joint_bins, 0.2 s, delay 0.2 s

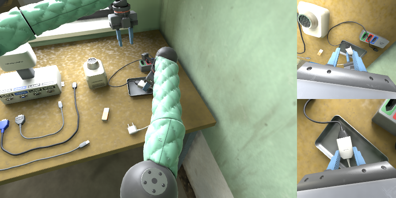R joints 81 -3 -85 29 -78 78 -71, 1024 151 22, -7 36 -93, 98 18 -1, 39. L joints 92 23 -84 40 96 -98 -101, 1044 292 194, -10 -17 -98, 87 -49 -1, 40. Torso joints 546. Camera 515 -201 684, 52 35 -78, 59 -80 3

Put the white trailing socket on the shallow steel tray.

128 128 128 129 128 128 129 0 128 128 128 128 128 128 128 93 128
